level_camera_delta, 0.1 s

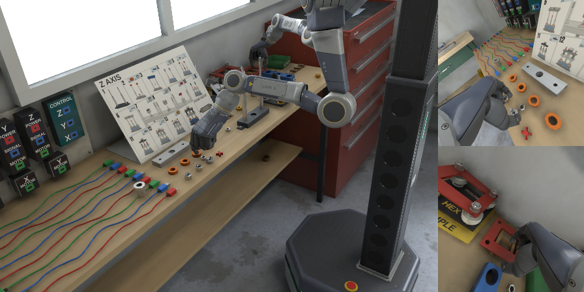R 138 648 1801, 0 100 0, -80 0 61, 30, tips 15 15 124, 15 78 125, 6 44 74, -10 41 66, -21 39 59. L -101 645 1072, -10 98 14, 79 0 62, 27, tips 15 -18 124, 15 -76 125, 6 -44 74, -10 -40 66, -22 -39 59. Base. Camera 698, -4 51 86, 100 8 0

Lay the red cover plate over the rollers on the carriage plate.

R500519502500501500494t500504500i500495500m500500500r500500500l500500500 L500500500500500500499t500500500i500500500m500500499r500500500l500500500 B500500500
